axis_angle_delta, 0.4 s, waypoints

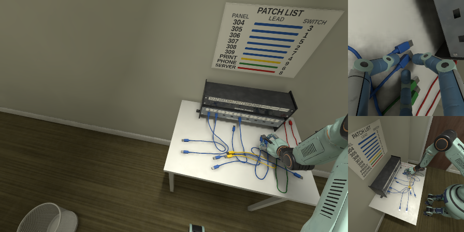R 546 -191 21, 71 1 -70, 36 -86 36, 25, tips 0 -21 146, 18 10 147, -18 10 146. Base. Camera 47 226 758, 61 13 -78, 21 -98 0

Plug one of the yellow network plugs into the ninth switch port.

position: 0.4 0.0 -0.3; thumb: 0.0 0.0 0.0; index: 0.0 0.0 0.0; middle: 0.0 0.0 0.0
base: 0.0 0.0 0.0
